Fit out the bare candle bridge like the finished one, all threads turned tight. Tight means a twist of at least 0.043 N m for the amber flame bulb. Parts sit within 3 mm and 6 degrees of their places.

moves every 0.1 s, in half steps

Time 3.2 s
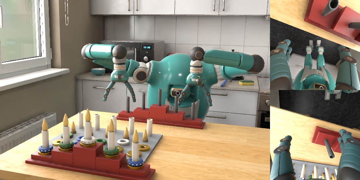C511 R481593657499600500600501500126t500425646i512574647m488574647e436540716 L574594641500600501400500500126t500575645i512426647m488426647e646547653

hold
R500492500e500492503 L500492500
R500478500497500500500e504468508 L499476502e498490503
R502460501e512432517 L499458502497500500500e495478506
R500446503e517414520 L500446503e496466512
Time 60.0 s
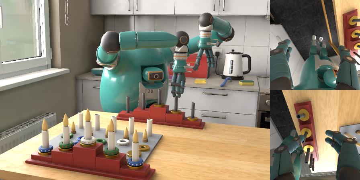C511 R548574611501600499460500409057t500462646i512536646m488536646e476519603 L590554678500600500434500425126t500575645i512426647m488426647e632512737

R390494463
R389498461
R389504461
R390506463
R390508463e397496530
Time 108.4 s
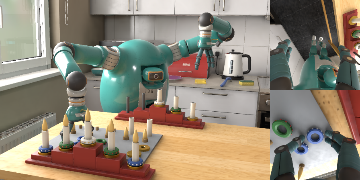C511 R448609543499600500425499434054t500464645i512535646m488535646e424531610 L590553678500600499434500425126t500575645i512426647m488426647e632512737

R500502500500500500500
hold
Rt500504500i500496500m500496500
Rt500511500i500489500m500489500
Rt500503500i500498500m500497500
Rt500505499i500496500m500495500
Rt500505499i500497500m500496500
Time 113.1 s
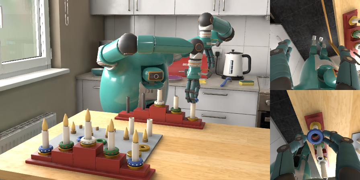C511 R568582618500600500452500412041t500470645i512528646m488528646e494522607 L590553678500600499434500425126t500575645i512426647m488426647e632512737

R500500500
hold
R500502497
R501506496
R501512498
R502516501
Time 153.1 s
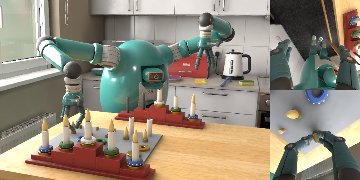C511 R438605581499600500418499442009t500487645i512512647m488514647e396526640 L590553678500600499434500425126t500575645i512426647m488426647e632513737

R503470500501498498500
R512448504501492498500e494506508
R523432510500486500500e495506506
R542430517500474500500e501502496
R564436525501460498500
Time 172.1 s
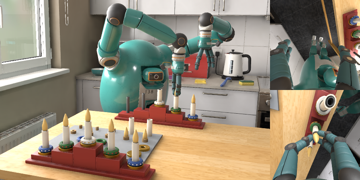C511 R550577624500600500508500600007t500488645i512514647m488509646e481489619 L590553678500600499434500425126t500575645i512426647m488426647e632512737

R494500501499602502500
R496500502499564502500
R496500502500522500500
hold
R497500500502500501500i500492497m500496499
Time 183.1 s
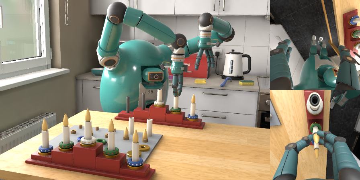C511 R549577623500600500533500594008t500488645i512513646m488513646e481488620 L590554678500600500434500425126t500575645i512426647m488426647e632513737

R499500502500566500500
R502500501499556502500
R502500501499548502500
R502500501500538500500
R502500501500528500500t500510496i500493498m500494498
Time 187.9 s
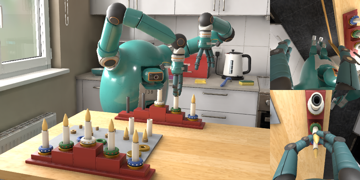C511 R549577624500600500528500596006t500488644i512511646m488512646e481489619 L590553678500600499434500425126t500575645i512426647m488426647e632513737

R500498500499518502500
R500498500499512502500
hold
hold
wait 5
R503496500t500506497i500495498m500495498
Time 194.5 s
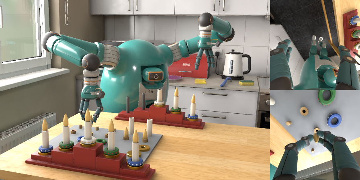C511 R458594576500600500430500428009t500487645i512513646m488514647e406521628 L590553678500600499434500425126t500575645i512426647m488426647e632512737

R537418528500466500500t500505498
R553426540500452500500i500496499
R566436549500440500500
R575446557502430501500
R583454563503422500500
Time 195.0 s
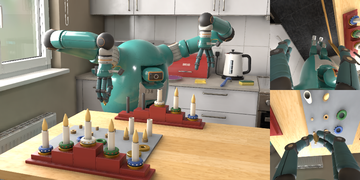C511 R471576587500600499465499406008t500487645i512512646m488513647e409518626 L590553678500600499434500425126t500575645i512426647m488426647e632512737

R588464566503418500500
R591472569500416500500e553466470
R591478569501416498500e561462468
R591482569501416498500e568462469
R591490569503416500500e576462469
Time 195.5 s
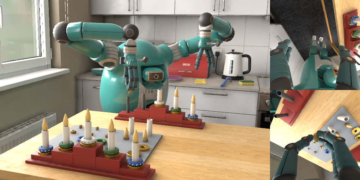C511 R498567607499600499550500413008t500487645i512512646m488513647e424509618 L590553678501600499434500425126t500575645i512426647m488426647e632512737

R592492567501416498500
R591494569501416498500
R590496567501416498500
R582498561501424498500e589478485
R569502552501436498500e582484491
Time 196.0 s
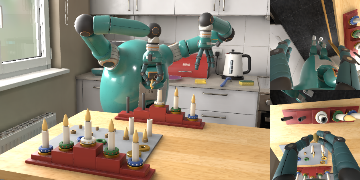C511 R522566626500600499597500474008t500487645i512512646m488513647e450501611 L590553678501600499434500425126t500575645i512426647m488426647e632512737

R548506536501456498500e556492495
R526510519501476498500
R511504508501490498500
R502504501
hold
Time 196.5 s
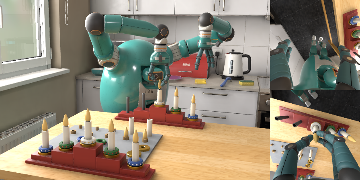C511 R530567631500600500600500497008t500487645i512512646m488513647e458500610 L590553678500600499434500425126t500575645i512426647m488426647e632512737

hold
R500502497
R501504496
R501506496
R500508497
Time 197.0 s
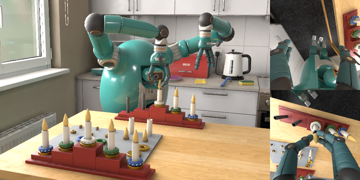C511 R530568630500600500600500497008t500488645i512512646m488513647e458501610 L590553678500600499434500425126t500575645i512426647m488426647e632512737

R500508500
R499510502
hold
hold
hold
R500502500
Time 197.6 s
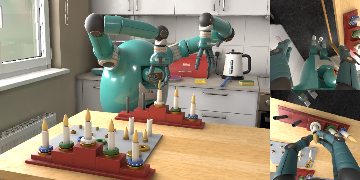C511 R530568631500600500600500497007t500488645i512512646m488512646e458501610 L590554678500600499434500425126t500575645i512426647m488426647e632512737

R500498500
R499498502
R499500504
hold
R502504501
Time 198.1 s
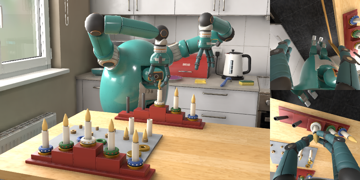C511 R530568631500600500600500497008t500488645i512512646m488513647e458501610 L590553678500600499434500425126t500575645i512426647m488426647e632512737

R500506500
R500506500
hold
Ri500496498m500496499
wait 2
R500502500500548500500t500507497i500495498m500495498
R502502501499596502500t500508497i500494498m500494498e500480510
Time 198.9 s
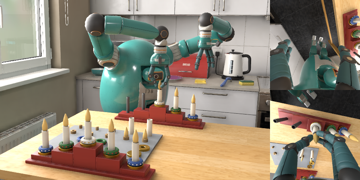C511 R530569631500600500599500483007t500488645i512512646m488512647e459501610 L590553678500600499434500425126t500575645i512426647m488426647e632512737

R502502501499614502500
R502502501499616502500e503478512
R502502501500616500500
R502502501500614500500e504476515
R502502501500614500500
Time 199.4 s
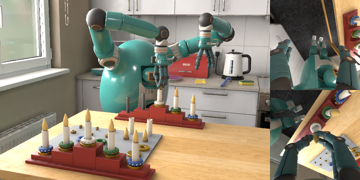C511 R530569632500600500531500405007t500488645i512511646m488512646e460495614 L590554678500600499434500425126t500575645i512426647m488426647e632512737

R503502500499616502500
R503502500500616503500e509478514
R503502500500616500500
R503502500500614500500e504474521 Le500498500
R501502498500614500500
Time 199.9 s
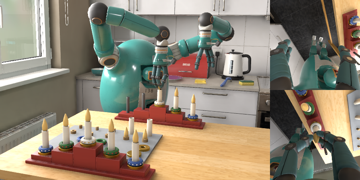C511 R531569632500600500430500429007t500488645i512512646m488512647e461488618 L590553678500600499434500425126t500575645i512426647m488426647e631512737

R501502498499616502500e506474522
R501502498499614502500
R501502498499612502500
R501502498500610500500
R500502497500610500500e500492507
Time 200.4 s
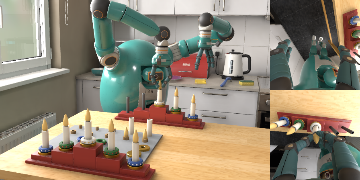C511 R531569631500600500404500528007t500488645i512512646m488512647e463482624 L590553678500600499434500425126t500575645i512426647m488426647e632512737

R498502499500610500500e497500500
R498502499500610500500e497500500
R498502499500610503500e503498502
R497502500500610503500e500500500
R499502502500610500500e495504496
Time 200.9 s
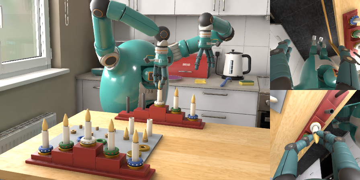C511 R531569630500600500476500597007t500488645i512512646m488512647e462482624 L590554678500600499434500425126t500575645i512426647m488426647e632512737

R499502502500608500500e497500500
R499502502499608502500e498500499
R499502502499584502500
R500502500500542500500
hold
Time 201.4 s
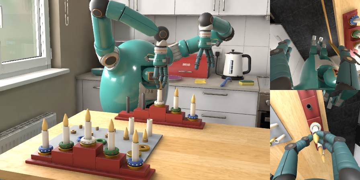C511 R530569630500600500553500585007t500488645i512512646m488512647e462481625 L590553678500600499434500425126t500575645i512426647m488426647e632512737

hold
R500500500500500500500
hold
hold
hold
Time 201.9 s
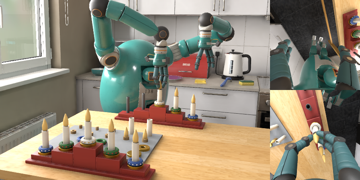C511 R530569630500600500554500584007t500488645i512512646m488512647e461481625 L590553678500600499434500425126t500575645i512426647m488426647e632512737

R502502501500492500500t500507498i500495498m500495499
R502502501500480500500t500503499i500498499m500498499e496518482
R503502500500444500500t500499500i500501500m500501500
R503502500500406500500t500498500i500502500m500502500
R503502500501390498500t500497500i500503500m500504500
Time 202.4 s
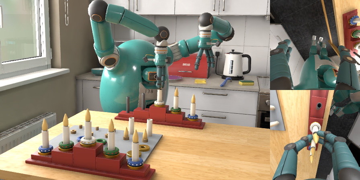C511 R530569631500600500505500600011t500485646i512514646m488514647e461486620 L590553678500600499434500425126t500575645i512426647m488426647e632512737

R503502500501388498500i500503500
R503500500500388500500e499522482
R503500500500388500500
R503500502501388498500t500498500m500501500
R502498504501388498500e500516487
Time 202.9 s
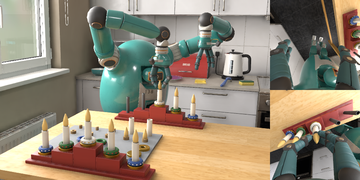C511 R531569631500600500415500553016t500483646i512516646m488516647e460493614 L590553678500600499434500425126t500575645i512426647m488426647e632512737

R500500503500386500500
R500500503500386500500
R500502503501388498500e500520487
R499500502501388498500i500501501
R498500503500388500500
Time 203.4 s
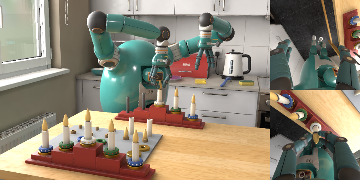C511 R531569632500600500413500451017t500482646i512516647m488517647e460498611 L590553678500600499434500425126t500575645i512426647m488426647e632512737

R498500503500388500500i500501500e499514492
R497500500501388498500
R497500500501388498500
R497504500500388500500e501520488
R498500499500388500500
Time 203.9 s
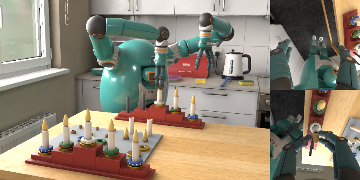C511 R530570632500600500501500400018t500482646i512517646m488517647e460503608 L590554678500600500434500425126t500575645i512426647m488426647e632512737

R498500499501388498500e499518492
R496498499501388498500
R496500499500388500500e499514494
R497502498500388500500
R500500497500386500500
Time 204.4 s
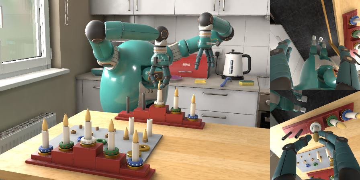C511 R530569632500600500588500452018t500482646i512517646m488517647e459508606 L590553678500600499434500425126t500575645i512426647m488426647e631511737

R500502497502394501500e503516492
R501500498500436500500
R501498498500478500500
hold
hold
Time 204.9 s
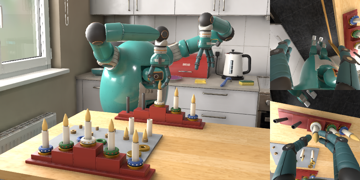C511 R530569631500600500600500491018t500482646i512517646m488517647e460510605 L590553678500600499434500425126t500575645i512426647m488426647e632512737

R500502500500504500500t500505500i500497500m500496500
R500502500500510500500i500496500m500495500
R499500502500518500500t500506500i500496500m500495500
R499498502500530500500t500506500i500501500m500495500
R500500503500560500500t500501500i500499500m500499500
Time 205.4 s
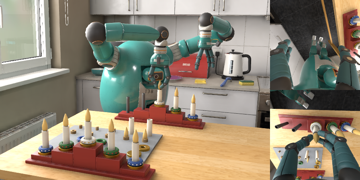C511 R530569631500600500596500471010t500487646i512516647m488513647e460510605 L590553678500600499434500425126t500575645i512426647m488426647e632512737

R502500504500592500500t500504498i500496499m500497499e501482508
R503500502500606500500t500507497i500493498m500495498
R503500502499608502500t500509496i500493498m500493497
R503500502499610502500t500509496e501480508
R504500501500610500500t500510496i500493498m500493498
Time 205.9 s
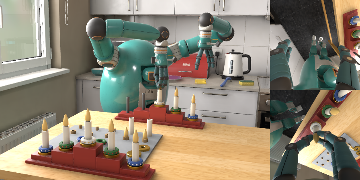C511 R530570632500600500527500404008t500488646i512514646m488511647e460506607 L590554678500600500434500425126t500575645i512426647m488426647e632512737

R503500500500608500500
R504500498499608502500m500493498e503480510
R504500498499610502500
R504500498497610500500
R502500497500610500500e500480513
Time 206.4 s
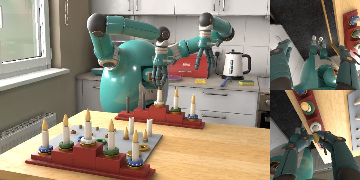C511 R531570632500600500431500428007t500488646i512513647m488511647e461501610 L590553678500600499434500425126t500575645i512426647m488426647e632512737

R502500497500608500500
R502500497499608502500
R501500496499610502500
R501500496499610502500e499480512
R500500497500608500500
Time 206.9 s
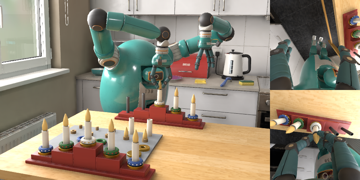C511 R531570631500600500403500523007t500488646i512513647m488511647e461496613 L590554678500600499434500425126t500575645i512426647m488426647e632512737

R500500497500608500500e499478514
R498500496499608502500
R497500498499610502500
R497500498499610502500e500478517
R496500499499608502500
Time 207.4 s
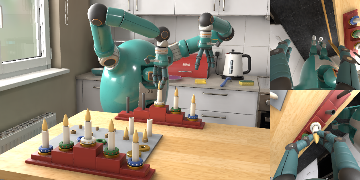C511 R531570630500600500470500595007t500488646i512514647m488511647e461490617 L590553678500600499434500425126t500575645i512426647m488426647e632512737

R497500500500608500500
R497500500500610500500e503478520
R496500502499602502500
R498500503499562502500
R499500502500522500500
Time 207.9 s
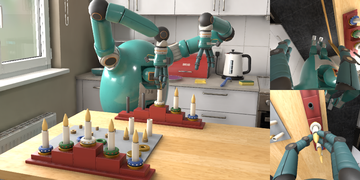C511 R530570630500600500547500588007t500488646i512513647m488511647e461485621 L590553678500600499434500425126t500575645i512426647m488426647e632512737

hold
hold
R500500500500494500500t500507497i500495498m500495498
R500500500500480500500t500502499i500498499m500498499
R502500501500444500500t500499500i500501500m500501500
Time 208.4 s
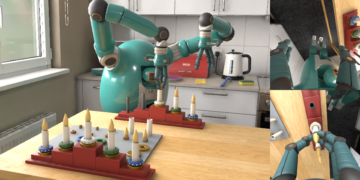C511 R530570630500600500537500593008t500487646i512514647m488511647e461485621 L590553678500600499434500425126t500575645i512426647m488426647e632512737

R502500501500406500500t500498500i500502500m500502500e500520483
R503500500501390498500t500497500i500504500m500504500
R503500500501388498500t500496500i500505500m500505500e499520484
R502502501500388500500m500504500
R502500501500386500500i500501500m500503500
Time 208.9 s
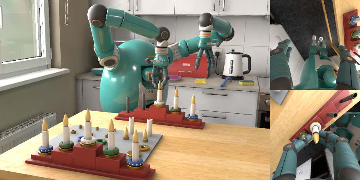C511 R531570631500600500439500579018t500483646i512519647m488516647e461491616 L590554678500600499434500425126t500575645i512426647m488426647e632512737

R503498502501386498500i500498500
R502500501501388498500e501518488
R500500503500388500500
R502500504501386498500m500499500
R500502503501386498500e500520487
